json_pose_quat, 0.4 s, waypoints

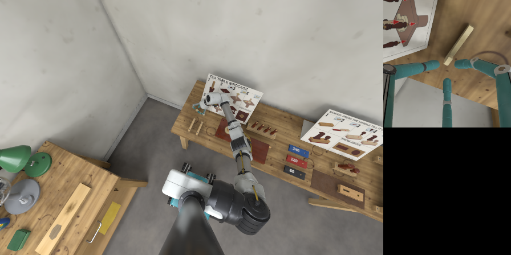R 606 204 851, 8 38 -92, -98 21 0, 30, tips 0 -22 199, 18 10 199, -19 11 199. Base. Camera 30 18 1983, 33 14 -93, 38 -93 0
{"arm": {"position": [0.606, 0.204, 0.851], "rotation": [0.154, -0.618, 0.761, 0.124], "gripper": 0.030, "thumb": [0.000, -0.022, 0.199], "index": [0.018, 0.010, 0.199], "middle": [-0.019, 0.011, 0.199]}, "base": [0.000, 0.000, 0.000]}

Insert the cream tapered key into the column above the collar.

{"arm": {"position": [0.606, 0.202, 0.819], "rotation": [0.154, -0.614, 0.764, 0.124], "index": [0.018, 0.011, 0.199]}}
